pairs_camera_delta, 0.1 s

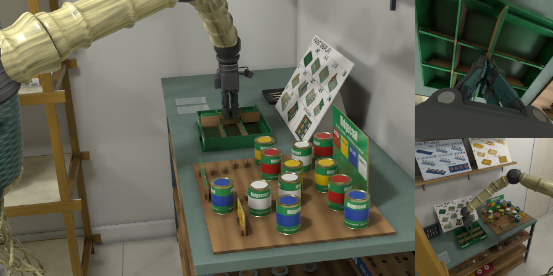R 76 -81 1932, 5 93 37, 11 36 -93, 2. Base. Camera 1574, -5 -93 -37

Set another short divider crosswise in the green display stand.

position x=+1 y=+18 z=+7 grip=-2 | base forward=+0 left=+0 turn_left=+0.0
